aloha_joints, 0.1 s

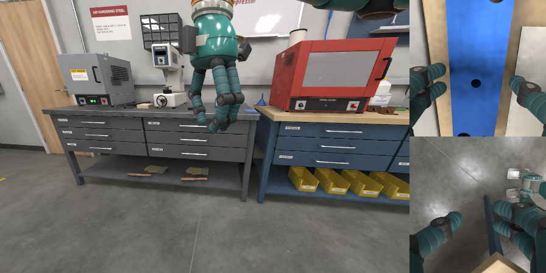R joints 86 71 -63 121 -81 92 69, 381 -201 1020, 1 1 -100, -100 -1 -1, 33, tips 0 -26 146, 12 25 147, -12 25 147. L joints 60 109 -97 74 -54 56 -77, 251 714 879, 0 0 -100, 73 -69 0, 70, tips 0 44 146, 12 -42 147, -12 -43 147. Torso joints 483. Base. Head -35 20. Camera 185 -53 1079, 77 -54 -35, -57 -82 0
[1.043, 1.901, -1.689, 1.296, -0.951, 0.975, -1.341, 0.55, 0.000, 0.044, 0.146, 0.012, -0.042, 0.147, -0.012, -0.043, 0.147, 1.508, 1.238, -1.105, 2.109, -1.408, 1.608, 1.206, 0.26, 0.000, -0.026, 0.146, 0.012, 0.025, 0.147, -0.012, 0.025, 0.147, 0.483, 0.000, 0.000, 0.000, -0.609, 0.356]

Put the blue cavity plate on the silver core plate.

[1.037, 1.897, -1.691, 1.296, -0.949, 0.965, -1.342, 0.56, 0.000, 0.044, 0.146, 0.012, -0.043, 0.147, -0.012, -0.043, 0.147, 1.508, 1.238, -1.105, 2.108, -1.408, 1.608, 1.205, 0.27, 0.000, -0.027, 0.146, 0.012, 0.025, 0.147, -0.012, 0.025, 0.147, 0.483, 0.000, 0.000, 0.000, -0.608, 0.356]
